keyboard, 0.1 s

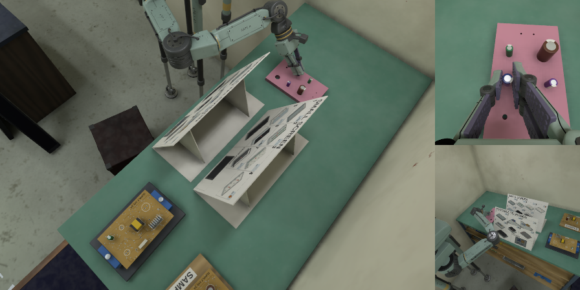R 349 875 702, 53 74 -41, -61 0 -79, 15. Base. Camera 925, 3 92 39, 100 -3 0

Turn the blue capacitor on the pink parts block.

> e4 x15
